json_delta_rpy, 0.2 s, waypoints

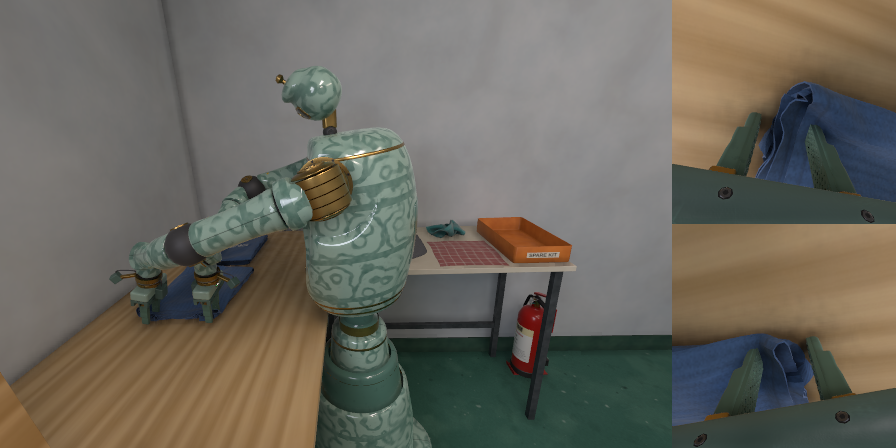R 441 65 819, 12 -12 -99, -5 99 -13, 43. L 632 76 819, 25 -10 -96, 5 -99 12, 44. Base. Camera -29 863 1357, 10 -95 -31, -100 -9 -4

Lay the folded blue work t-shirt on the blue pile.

{"right": {"position": {"x": 0.6, "y": -2.2, "z": -0.5}, "rotation": {"roll": 0.1, "pitch": 0.0, "yaw": 0.0}, "grip": 0.33}, "left": {"position": {"x": -0.2, "y": -1.5, "z": -1.1}, "rotation": {"roll": 0.1, "pitch": 0.0, "yaw": 0.0}, "grip": 0.33}}
